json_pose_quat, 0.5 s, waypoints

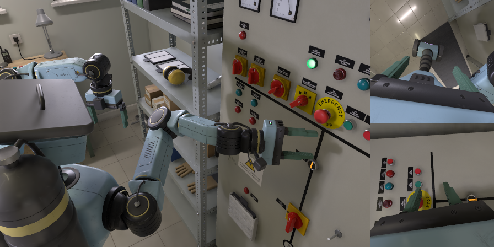R 205 -656 1351, 13 -99 -1, -17 -1 -98, 55. L 292 -12 1271, 0 0 -100, 0 -100 0, 110. Camera -426 -518 1827, 78 25 -57, 27 -96 -4
{"right": {"position": [0.205, -0.656, 1.351], "rotation": [0.015, 0.109, -0.703, 0.703], "gripper": 0.055}, "left": {"position": [0.292, -0.012, 1.271], "rotation": [0.001, 1.000, 0.001, 0.000], "gripper": 0.110}}

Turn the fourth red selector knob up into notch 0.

{"right": {"position": [0.266, -0.602, 1.396], "rotation": [0.004, 0.428, -0.538, 0.726]}, "left": {"position": [0.292, -0.013, 1.270]}}
